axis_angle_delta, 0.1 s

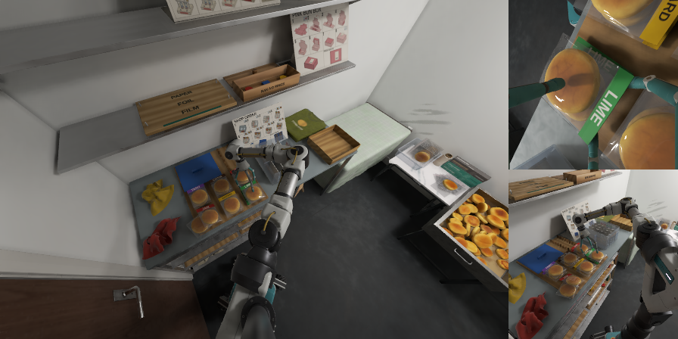R 239 -548 56, -39 31 -87, 68 -54 -50, 92, tips 0 -51 200, 46 26 200, -47 27 200. Base. Head -68 56. Camera 16 -78 1052, 21 -51 -84, -93 -37 0

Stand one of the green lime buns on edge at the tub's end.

position: 0.1 -0.1 0.5; gripper: 7.1; thumb: 0.0 1.2 0.0; index: -1.0 -0.6 0.0; middle: 1.0 -0.6 0.0
base: 0.0 0.0 0.0
head: 0.1 0.0
